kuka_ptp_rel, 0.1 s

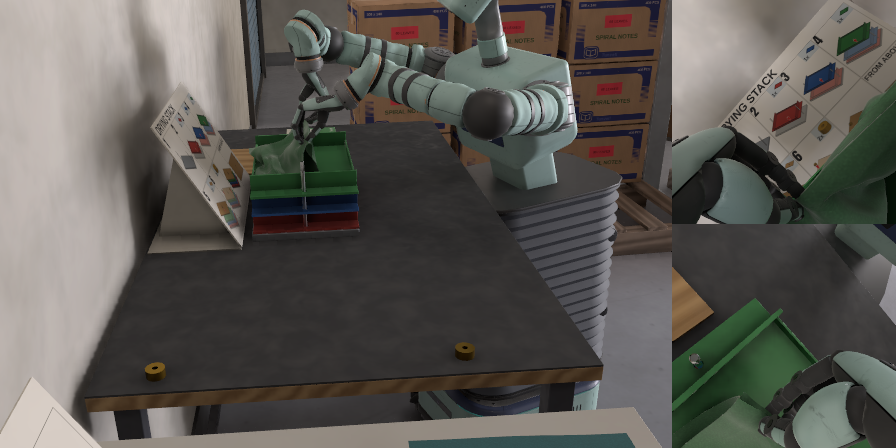R joints 113 50 -67 86 156 -130 -48, 550 -110 1008, 51 -17 -84, -79 29 -54, 0, tips 17 35 103, 19 48 105, 4 44 103. L joints 104 59 -66 111 74 -78 88, 608 52 1008, 32 -11 -94, -88 32 -34, 0, tips 9 -34 104, 18 -44 105, 1 -45 105. Torso joints 137. Base. Camera 1120 1454 1444, -35 -85 -39, -92 39 -3

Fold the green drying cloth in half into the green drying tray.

R: PTP_REL {A1 -0.56, A2 0.16, A3 0.02, A4 1.29, A5 0.06, A6 0.83, A7 0.46}
L: PTP_REL {A1 -0.69, A2 0.60, A3 -0.11, A4 1.71, A5 -0.76, A6 -0.33, A7 1.23}
